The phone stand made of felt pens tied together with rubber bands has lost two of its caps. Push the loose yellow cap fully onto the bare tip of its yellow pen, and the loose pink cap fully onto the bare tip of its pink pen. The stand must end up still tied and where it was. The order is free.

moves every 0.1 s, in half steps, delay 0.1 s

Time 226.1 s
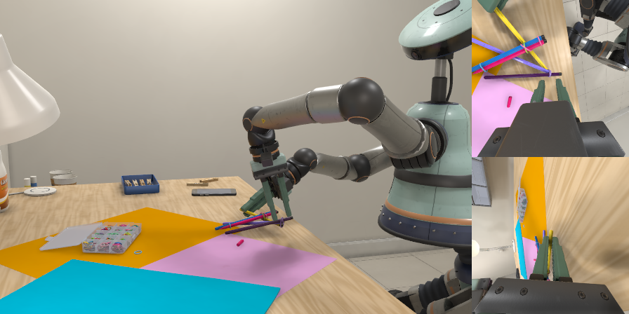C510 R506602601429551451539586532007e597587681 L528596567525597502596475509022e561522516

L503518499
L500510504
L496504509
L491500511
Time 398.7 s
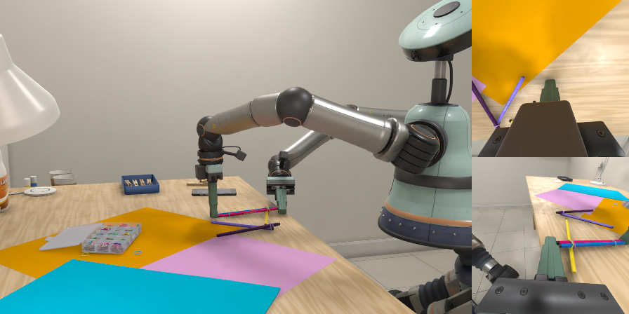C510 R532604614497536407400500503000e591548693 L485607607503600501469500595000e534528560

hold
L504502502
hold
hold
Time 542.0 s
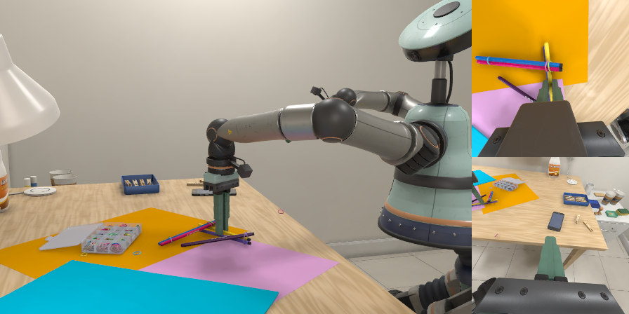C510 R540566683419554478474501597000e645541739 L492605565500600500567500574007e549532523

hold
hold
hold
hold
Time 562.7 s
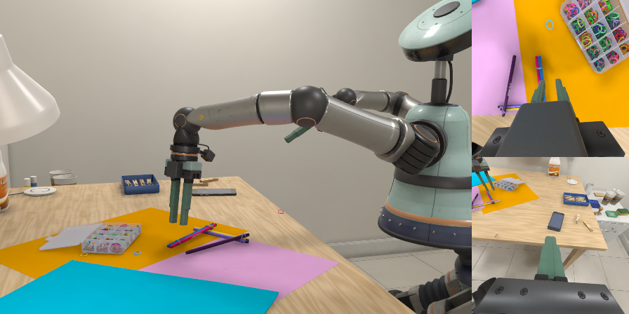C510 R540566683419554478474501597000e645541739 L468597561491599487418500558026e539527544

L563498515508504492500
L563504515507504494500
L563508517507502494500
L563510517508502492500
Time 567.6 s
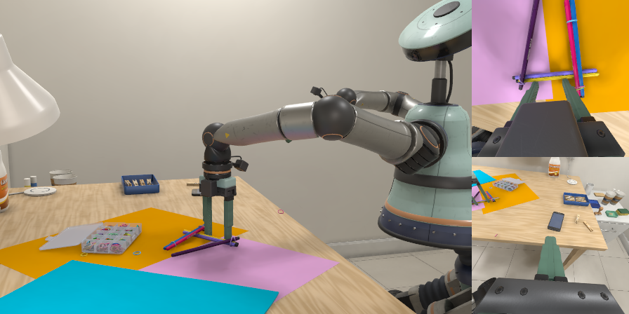C510 R540566683419554478474501597000e645540739 L489607560500600500422500562049e548531524

L487500479500504500500
L487500479500504500500
L489500480500504500500
L492500483
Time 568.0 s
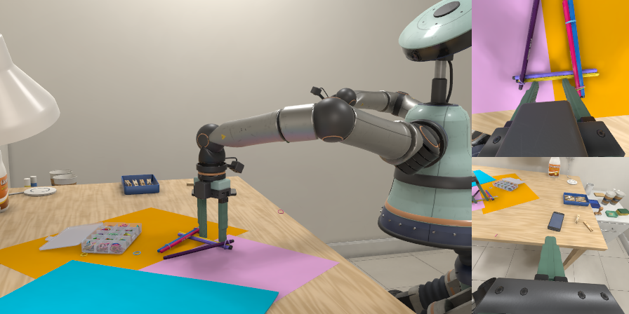C510 R540566683419554478474501597000e645540739 L487607556501600500423500564049e548532523

L494500489500502500500
L496500494
hold
hold
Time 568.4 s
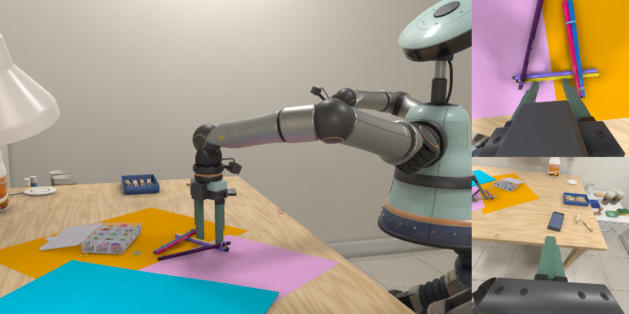C510 R540566683419554478474501597000e645540739 L485607553501600500424500565049e548532523

hold
hold
hold
hold
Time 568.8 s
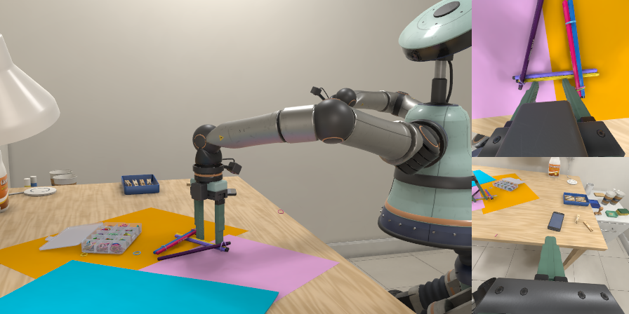C510 R540566683419554478474501597000e645540739 L485607553501600500424500565049e548532523

hold
hold
hold
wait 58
L496500494
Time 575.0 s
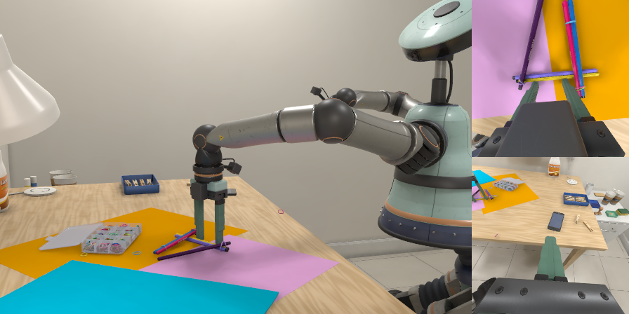C510 R540566683419554478474501597000e645540739 L485607553501600500424500565049e548532523

L492500488500502500500
L490500483
L489500480500502500500
L490500478500504500500
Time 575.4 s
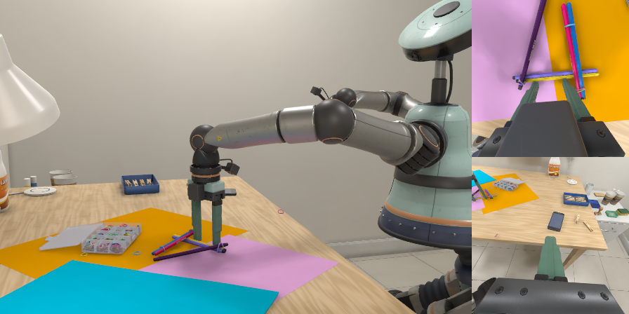C510 R540566683419554478474501597000e645540739 L484607550501600500425500566049e548533523

L491500476
L493500477500502500500
L493500477500502500500
L493500475499502502500
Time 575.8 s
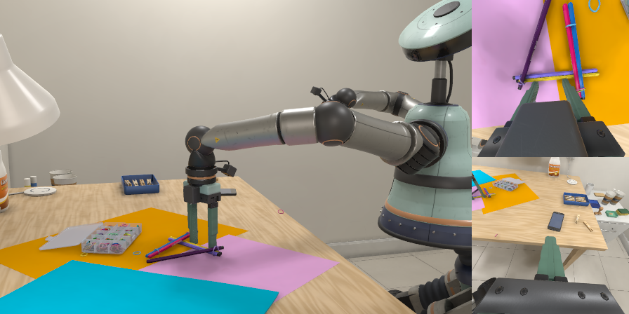C510 R540566683419554478474501597000e645540739 L482607545501600500426500568049e548534523

L495500476499502502500
L495500476500502500500
L495500476500502500500
L496500474500502500500
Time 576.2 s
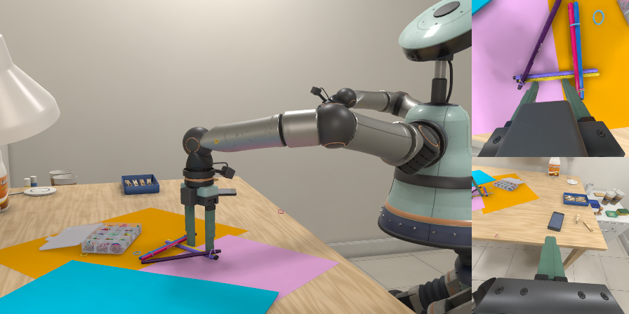C510 R540566683419554478474501597000e645540739 L481607540500600500427500569049e549535522

L498498475500502500500
L497500481500502500500
L499500487
L502498495
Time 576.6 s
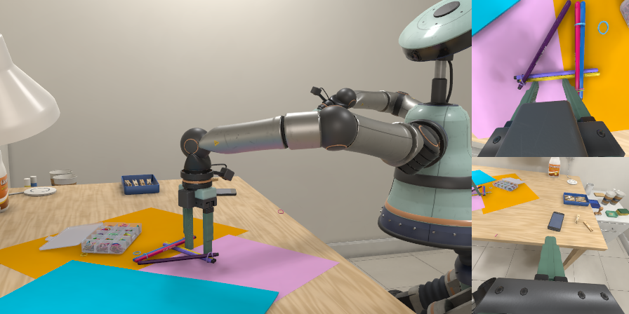C510 R540566683419554478474501597000e645540739 L480607535500600500428500570049e549536521

L505494502
L509482510
L513470515
L520466520
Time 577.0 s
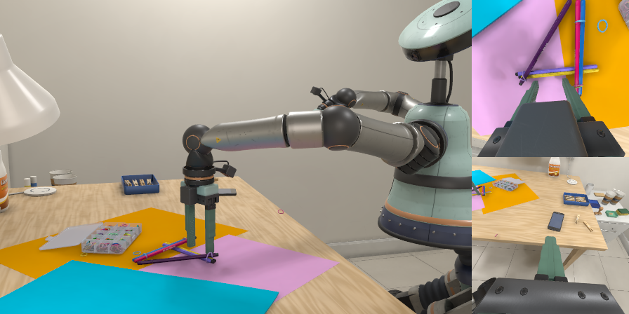C510 R540566683419554478474501597000e645540739 L482604536500600500428500570049e550535520

L523470521
L518480514
hold
hold
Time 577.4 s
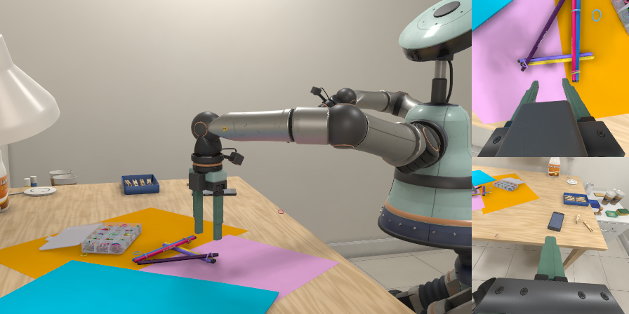C510 R540566683419554478474501597000e645540739 L485598540500600500428500570049e553534517

L499502502500502500500
L499500502
hold
hold
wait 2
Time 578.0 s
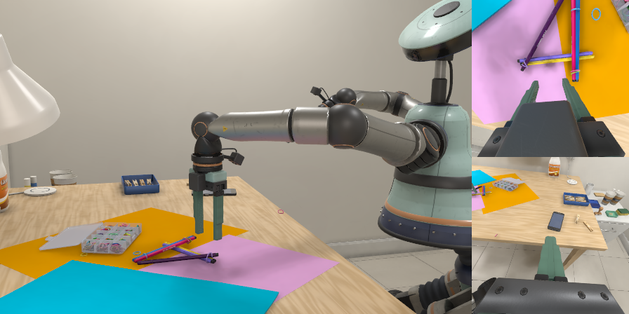C510 R540566683419554478474501597000e645540739 L485599540500600500429500570049e553534517

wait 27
L499500502500500500494
L498500510
L497498521500500500494
L495498531500500500494
L493498536
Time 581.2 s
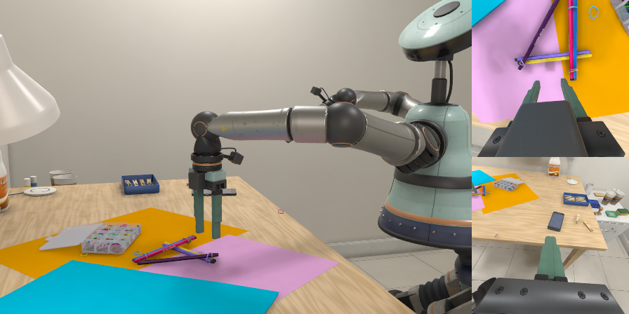C510 R540566683419554478474501597000e645540739 L485598542500600500429500570043e552533518

L492500538500500500494
L492502538
L490506537500502500494
L490512533
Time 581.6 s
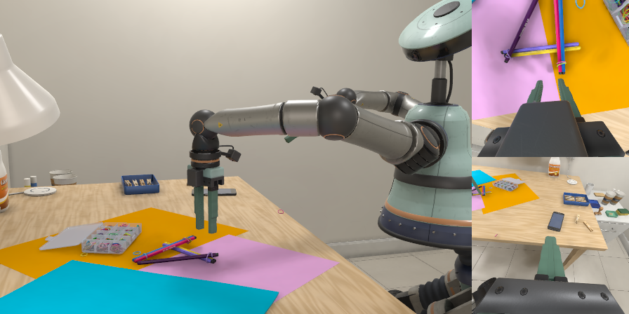C510 R540566683419554478474501597000e645540739 L483599550500600500429500570031e549530523

L491524520500502500494
L490532509
L493530501500502500494
L494522499
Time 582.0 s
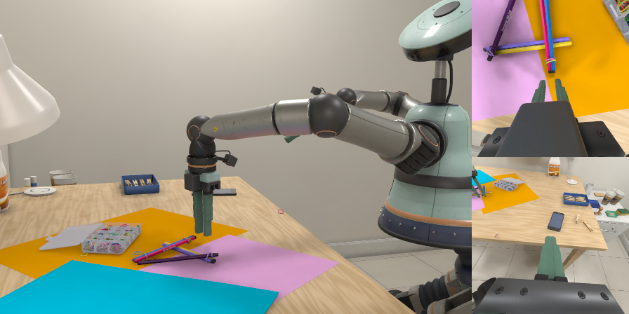C510 R540566683419554478474501597000e645540739 L481603555500600500430500571019e546530528

L495512496502500501495
L493502495
L491498492500500500497
L489500491
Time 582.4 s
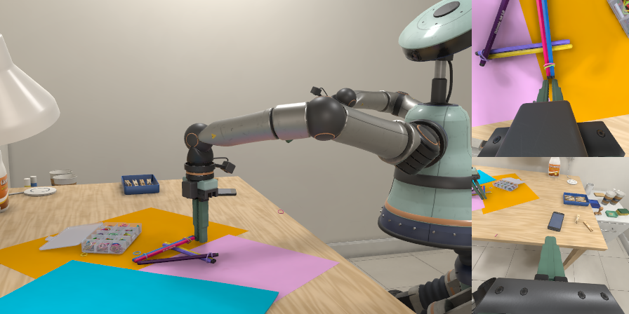C510 R540566683419554478474501597000e645540739 L480606554500600500430500572006e545531528

L490502489
L490500489
L490500489
L489500491
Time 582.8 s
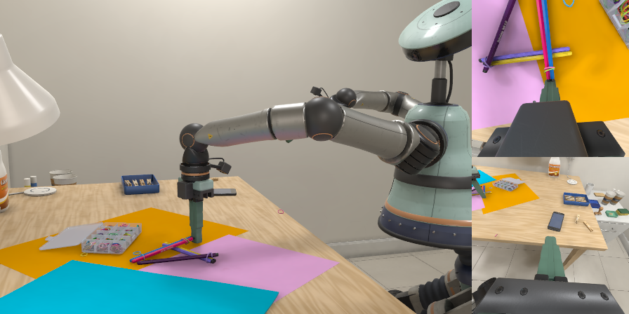C510 R540566683419554478474501597000e645540739 L478606552500600500430500572000e544532529

L491500492
L493500495
L500496500
L507490505500502500500
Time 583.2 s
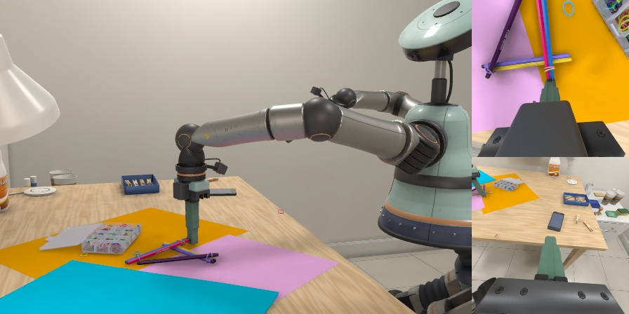C510 R540566683419554478474501597000e645540739 L476606550500600500430500572000e543532531

L516478514500506500500
L520468520500510500500
L515476515500508500500
hold
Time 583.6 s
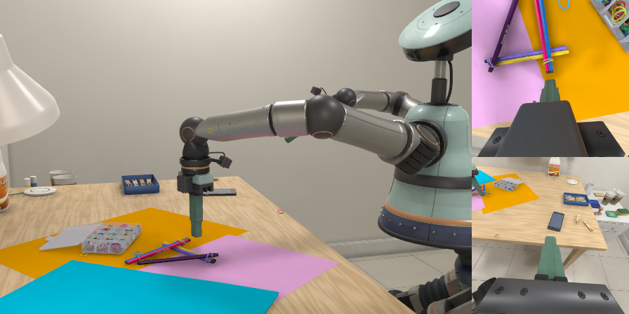C510 R540566683419554478474501597000e645540739 L478602553500600500434500575000e545530529

hold
hold
hold
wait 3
L523484528500508500500
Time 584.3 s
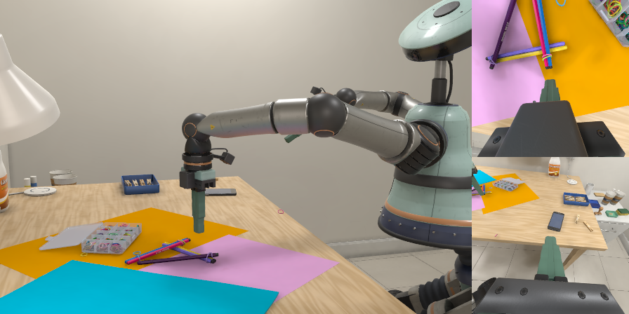C510 R540566683419554478474501597000e645540739 L479601554500600500435500576000e545530529

L546468555500516500520
L556466566500518500500
L558476567500516500500
L559482570500514500500
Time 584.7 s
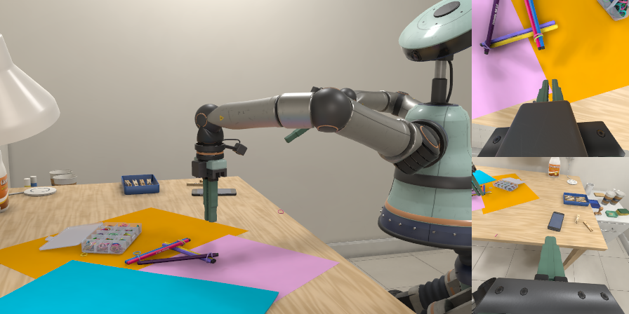C510 R540566683419554478474501597000e645540739 L487596564500600500442500581011e548527527

L560486572500514500500
L559490570501514498500e500488511
L559492570501512498500e497486516
L558496571501512498500e494480524
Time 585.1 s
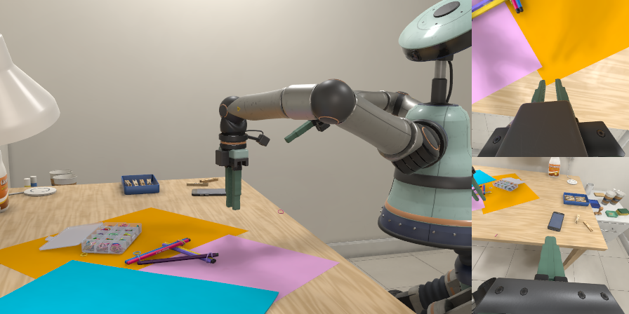C510 R540566683419554478474501597000e645541739 L500592579500600500451500587020e549523528

L559498574500514500500e493478530
L560504572500514500500
L558506571501514498500
R500498500 L558508571501514498500
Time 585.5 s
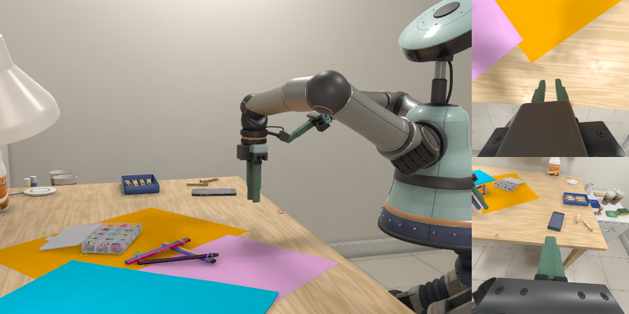C510 R540566683419554478474501597000e645541739 L513592595500600499460500592020e548518535

L557514569500514500500
L556522571502518501500
L551530564503520499500e478504549
L537532545501520498500e475522533
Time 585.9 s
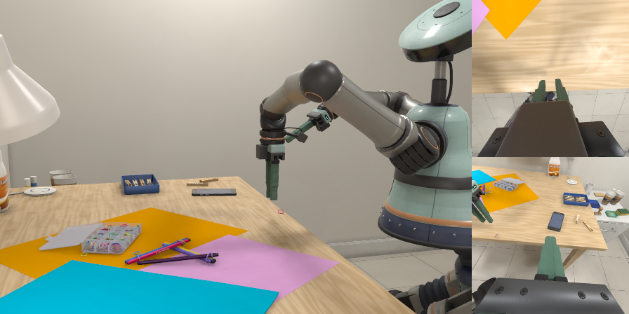C510 R540566683419554478474501597000e645541739 L525595611500600500471500596020e545513546

L521530527501516498500e480522520
L509520510502510501500
L501506503
hold
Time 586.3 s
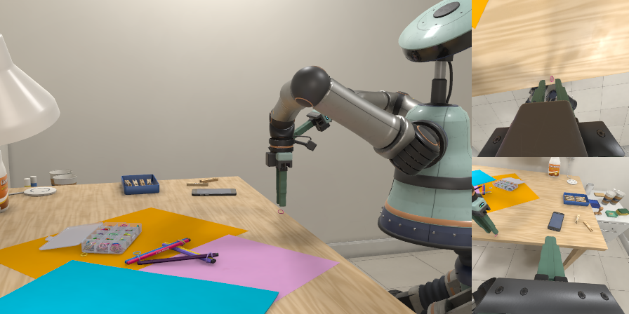C510 R540566683419554478474501597000e645541739 L531601618500600500483500598020e541517552

hold
L500500500
hold
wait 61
L500504500500506500500
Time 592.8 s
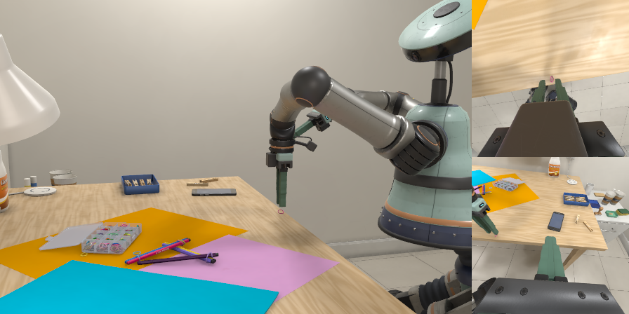C510 R540566683419554478474501597000e645541739 L531601618500600500483500598020e541517551

L499510502500512500500
L499514502500516500500
L499516502500518500500
L499518502500518500500
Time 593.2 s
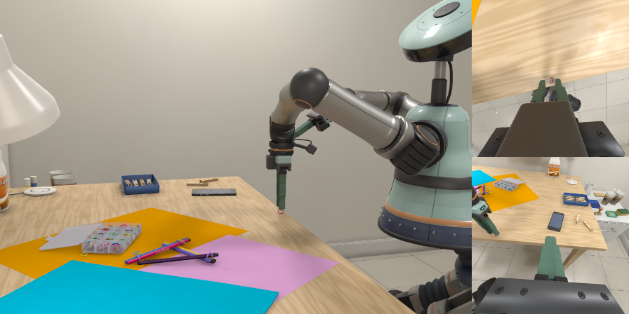C510 R540566683419554478474501597000e645541739 L531604618500600500492500600020e541518552

L499518502500516500500
L500516500500514500500
L500512500500510500500
hold
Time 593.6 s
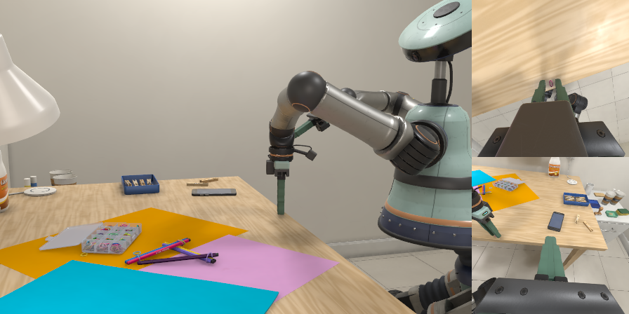C510 R540566683419554478474501597000e645541739 L531607618500600500503500600020e539520553

hold
L500502500500500500496
hold
L501502498498500499496
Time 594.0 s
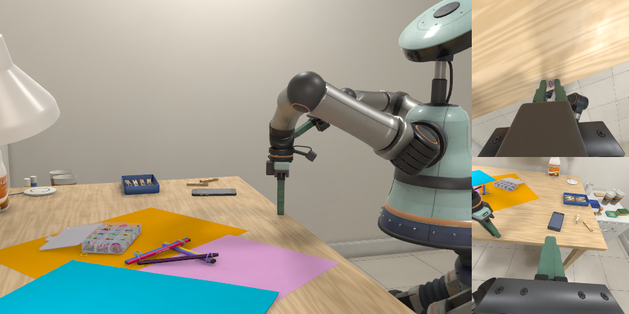C510 R540566683419554478474501597000e645541739 L531607619500600500505500600016e539520553

hold
L500502500500500500497
hold
L499502497500500500497
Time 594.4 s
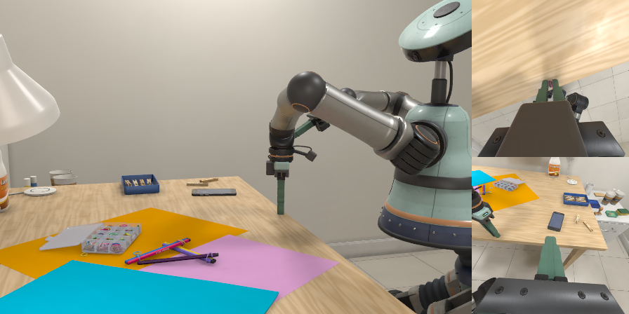C510 R540566683419554478474501597000e645541739 L531607619500600500505500600009e539520553

hold
L501500498498500499497
L500494500
L500484500500500500500
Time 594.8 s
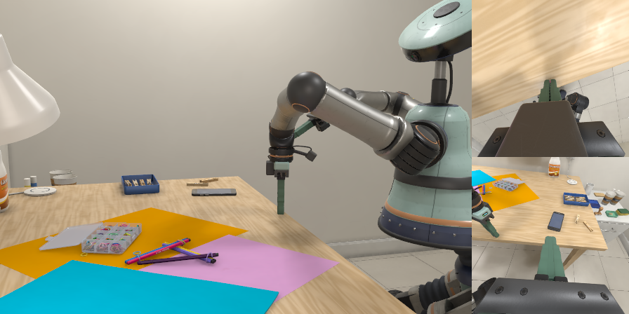C510 R540566683419554478474501597000e645541739 L531607618500600500505500600001e539520553

L500470500
L500462500
L499474502
hold
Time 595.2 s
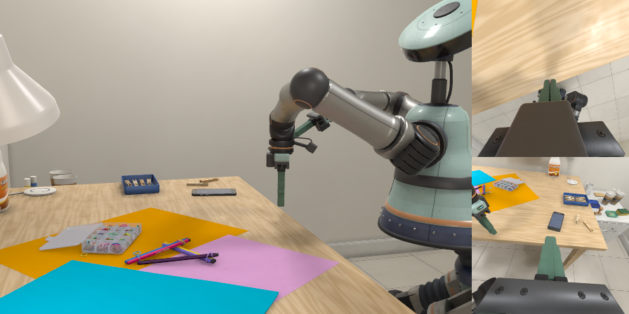C510 R540566683419554478474501597000e645541739 L531601618500600500505500600001e541518552

L500500500
hold
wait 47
L494488493500490500500
L487478481500482500500
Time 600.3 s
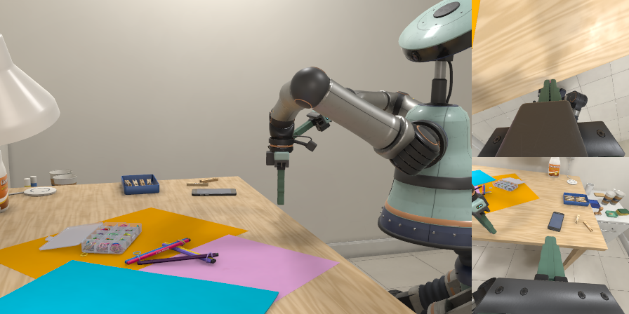C510 R540566683419554478474501597000e645541739 L531600618500600500504500600001e541517552

L469474460500476500500
L453474442500472500500
L445478432500474500500e512518442
L442484429500476500500e512524444
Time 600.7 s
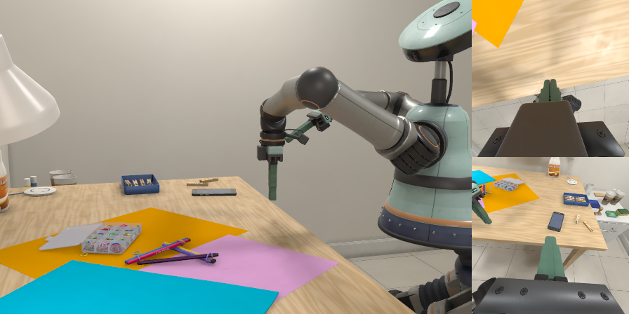C510 R540566683419554478474501597000e645541739 L523595609500600500485500599001e544517544

L440490428500480500500
L442492429500482500500
L440494428500482500500
L440498428497482501500
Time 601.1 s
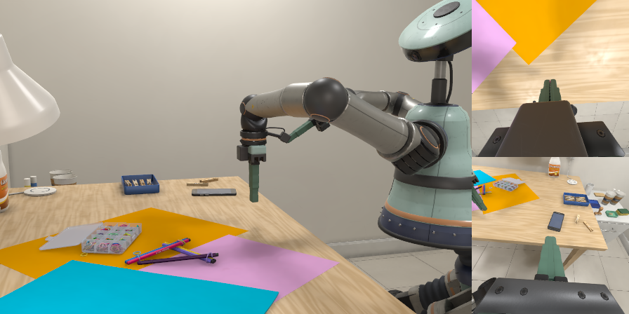C510 R540566683419554478474501597000e645541739 L510593592501600501470499595001e546522532

L439500425497482501500
L442502429500482500500
L440506428500482500500
L440510428497482501500
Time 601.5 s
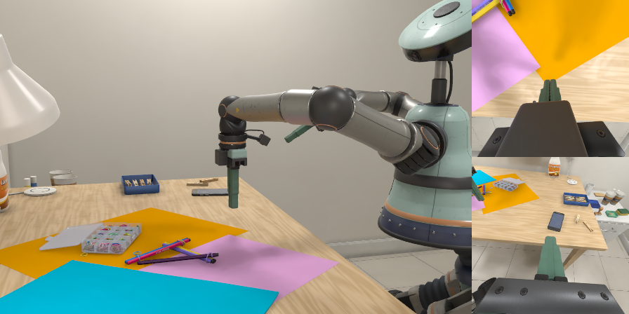C510 R540566683419554478474501597000e645541739 L497593576501600501457499590001e548526527

L441512430499480502500
L441516430500478500500
L443526431500476500500
L447532437499474502500
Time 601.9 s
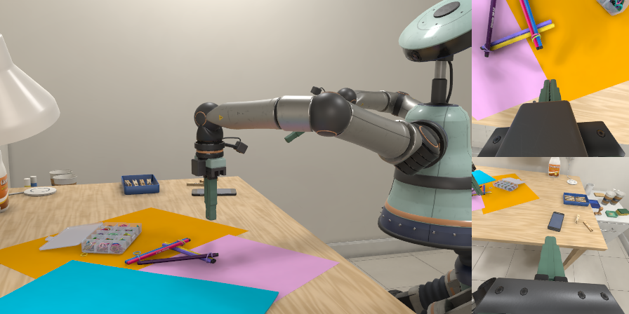C510 R540566683419554478474501597000e645541739 L484596560501600501443500582001e547529526

L462532457499476502500
L476530476499482502500
L488524488500490500500
L495520496500496500500
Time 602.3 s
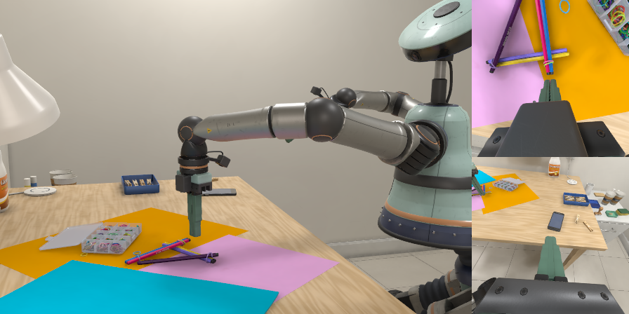C510 R540566683419554478474501597000e645541739 L477603551500600500431500573001e544532529

L496518498
L497518497499500502517
hold
L500504500500500500500
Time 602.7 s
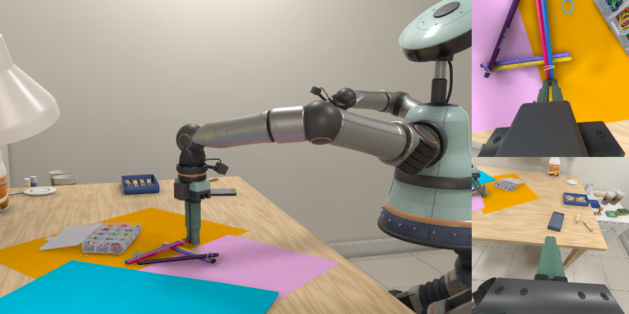C510 R540566683419554478474501597000e645541739 L476607551500600500431500572010e543534529

L500500500
hold
hold
hold
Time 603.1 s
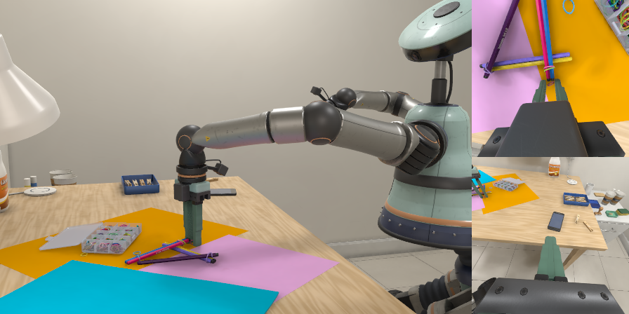C510 R540566683419554478474501597000e645541739 L476607551500600500431500572018e543534529

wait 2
R500500500500500500540 L502488501
R500500500500500500540 L505474504
R500500500500500500540 L509456508
R500500500500500500540 L514444513500502500540e510486491
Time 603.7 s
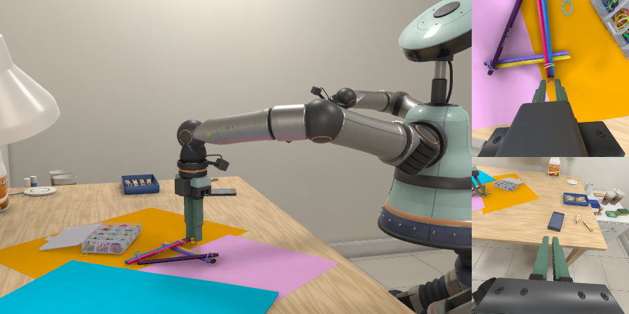C510 R540566683419554478474501597012e645541739 L477603551500600500431500572018e544533529

R500500500500500500540 L519444517500508500540e511488490
R500500500500500500540 L522452519498514499540
R500500500500500500540 L533448525498522499540
R500500500500500500537 L544438530500526500540
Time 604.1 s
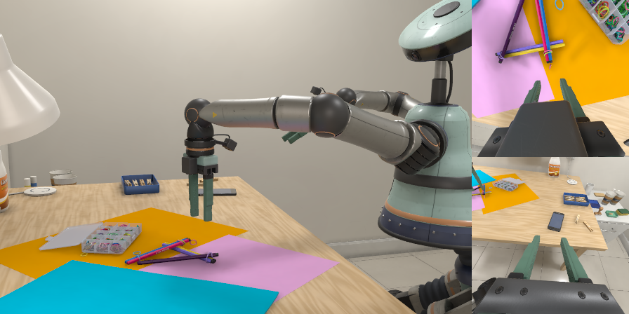C510 R540566683419554478474501597048e645541739 L481591555500600500436500577044e546530527

L553440534500526500500
L558446537500526500500
L563452536501524498500
L566456538501522498500
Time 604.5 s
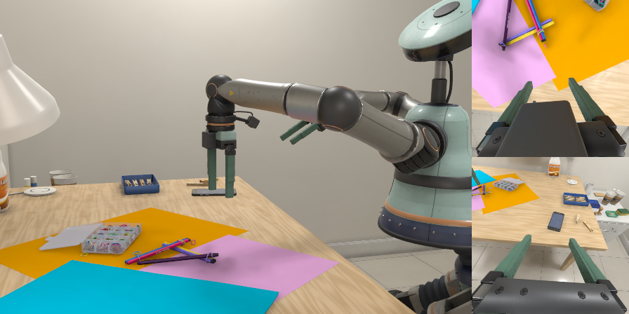C510 R540566683419554478474501597080e645541739 L493579563499600500453500588080e551526523

L570462540500522500500
L572464540498520499500
L573468539499520497500
L570472540501518498500
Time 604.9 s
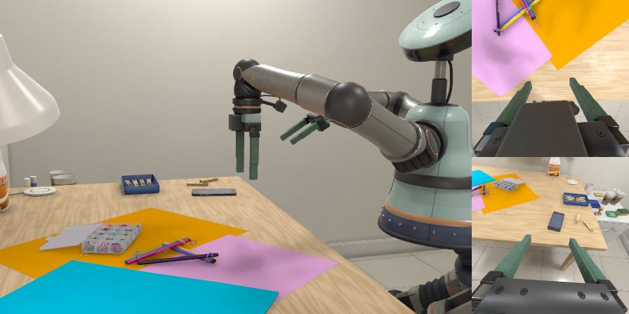C510 R540566683419554478474501597080e645541739 L508570572499600500467500595080e555524520

L558478532501514498500
L542484523501510498500
L523494512
L507498503
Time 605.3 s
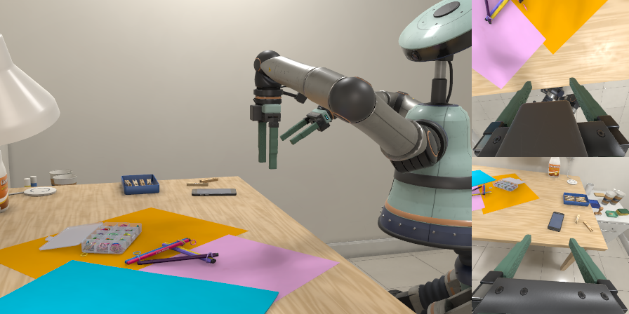C510 R540566683419554478474501597080e645541739 L519566578500600500477500597080e557522520

hold
L500500500500500500500
hold
hold
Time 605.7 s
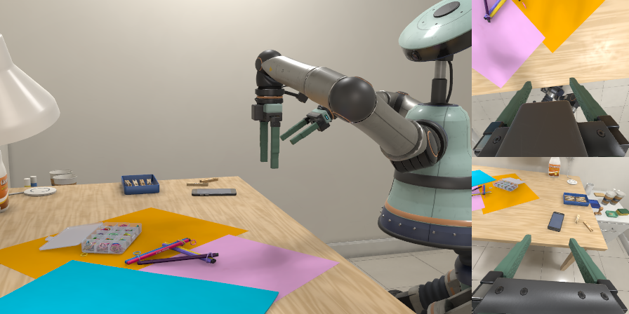C510 R540566683419554478474501597080e645541739 L520566579500600500477500597080e557521520

hold
hold
hold
hold
